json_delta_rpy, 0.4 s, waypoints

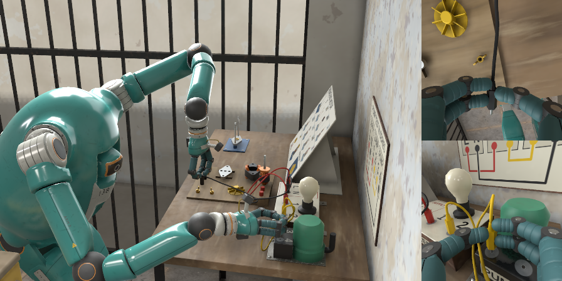R 704 -124 85, 85 52 -11, 53 -85 4, 4, tips 0 -12 130, 12 8 130, -12 11 131. L 416 107 77, 3 3 -100, -26 -96 -4, 4, tips 0 12 130, 12 -8 131, -12 -10 131. Base. Camera 777 -1304 778, -21 91 -37, 98 22 -1

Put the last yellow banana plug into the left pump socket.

{"right": {"position": {"x": -0.5, "y": -0.4, "z": -23.5}, "rotation": {"roll": -0.1, "pitch": 0.4, "yaw": 0.0}, "grip": 0.00, "thumb": {"thumb_x": 0.0, "thumb_y": 14.3, "thumb_z": -9.8}, "index": {"index_x": 0.0, "index_y": -10.7, "index_z": -6.4}, "middle": {"middle_x": 0.0, "middle_y": -13.3, "middle_z": -7.9}}, "left": {"position": {"x": 0.1, "y": -0.1, "z": -0.2}, "grip": 0.00, "thumb": {"thumb_x": 0.0, "thumb_y": -14.9, "thumb_z": -10.8}, "index": {"index_x": 0.0, "index_y": 11.8, "index_z": -7.3}, "middle": {"middle_x": 0.0, "middle_y": 13.9, "middle_z": -8.1}}, "base": {"forward": 0.0, "left": 0.2, "turn_left": 0.0}}
